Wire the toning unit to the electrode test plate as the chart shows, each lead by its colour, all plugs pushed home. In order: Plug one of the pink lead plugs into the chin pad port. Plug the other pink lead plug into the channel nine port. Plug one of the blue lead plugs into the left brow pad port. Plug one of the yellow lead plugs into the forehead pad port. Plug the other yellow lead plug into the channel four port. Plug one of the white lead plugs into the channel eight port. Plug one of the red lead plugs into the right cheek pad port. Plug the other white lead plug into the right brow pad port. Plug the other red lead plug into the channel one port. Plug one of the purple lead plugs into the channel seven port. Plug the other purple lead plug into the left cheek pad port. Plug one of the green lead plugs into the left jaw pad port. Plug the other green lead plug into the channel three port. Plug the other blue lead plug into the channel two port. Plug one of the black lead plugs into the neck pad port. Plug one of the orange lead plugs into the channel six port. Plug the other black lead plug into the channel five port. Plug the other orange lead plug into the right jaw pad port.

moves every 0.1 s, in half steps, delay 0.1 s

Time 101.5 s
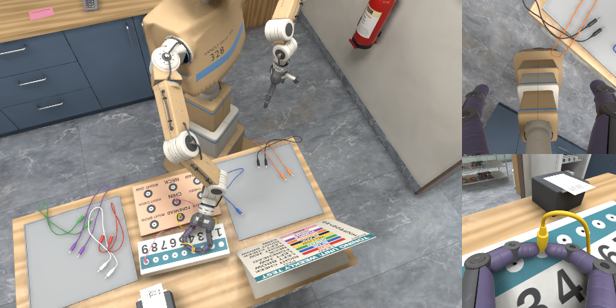C561 R478809314474539412404501529006t500492629i500514630e469732383 L556761464500600500448500415126t500575646i500426647e565680517

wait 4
Rt500511492i500480488
Rt500503497i500489494
Rt500493501i500499499
Rt500490502i500503501
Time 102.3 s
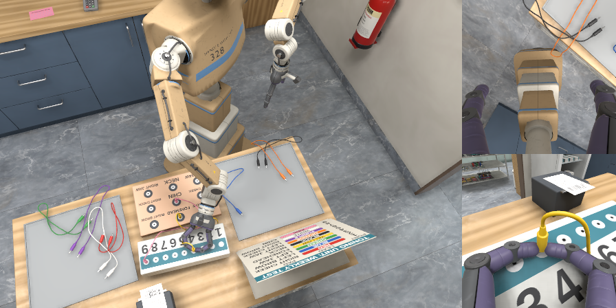C561 R478809314474539412404501529006t500491629i500514630e469732383 L556761464500600500448500415126t500575646i500426647e565680517

Rt500490502i500505501
Rt500495500
Ri500503501
hold
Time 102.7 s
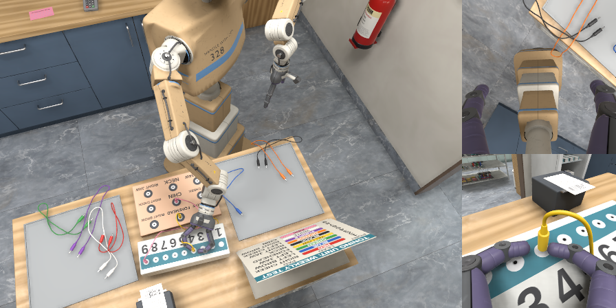C561 R478809314474539412404501529021t500481630i500518631e469732383 L556761464500600500448500415126t500575646i500426647e565680517

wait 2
R495490503
R494482502
R492478503i500499500
R492480503
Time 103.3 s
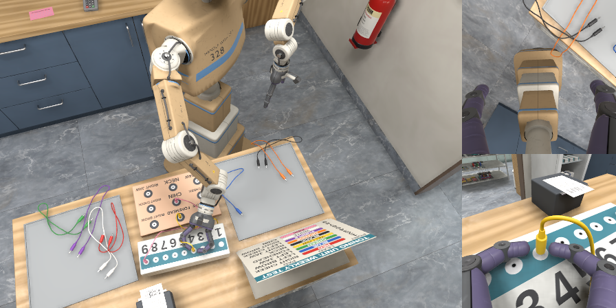C561 R478807314474539412404501529021t500481630i500519631e468731383 L556761464500600500448500415126t500575646i500426647e565680517

R498486504
hold
hold
R498496504t500505500i500495499
hold
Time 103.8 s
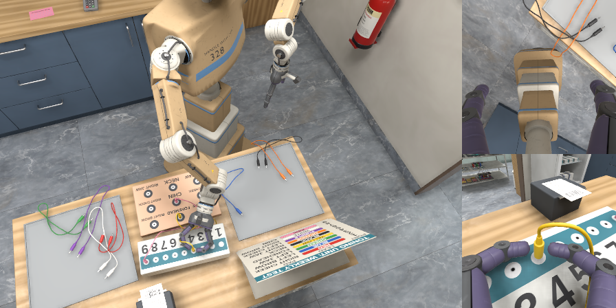C561 R477806314474539412404501529020t500481630i500518631e467729382 L556761464500600500448500415126t500575646i500426647e565680517

Ri500495500
Rt500503500i500495500
Rt500503500i500495500
Rt500499500i500499500
